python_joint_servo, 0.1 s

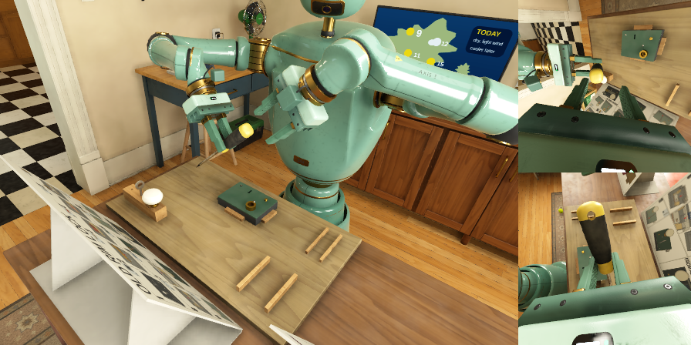R joints 108 41 -87 112 -93 60 -41, 481 -20 199, 14 68 -72, 98 0 19, 26. L joints 117 50 -84 111 139 -72 68, 467 84 279, 12 -68 -72, 28 72 -63, 56. Torso joints 233. Base. Camera 938 426 551, -66 -50 -56, -62 78 4
right.servo_j([1.881, 0.713, -1.524, 1.954, -1.627, 1.044, -0.709])
right.gripper.move(0.026)
left.servo_j([2.041, 0.875, -1.460, 1.942, 2.426, -1.257, 1.187])
left.gripper.move(0.056)
torso.move(0.233)
base.move(0.000, 0.000, 0.000)

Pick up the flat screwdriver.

right.gripper.move(0.000)
left.servo_j([2.044, 0.850, -1.485, 1.955, 2.378, -1.159, 1.343])
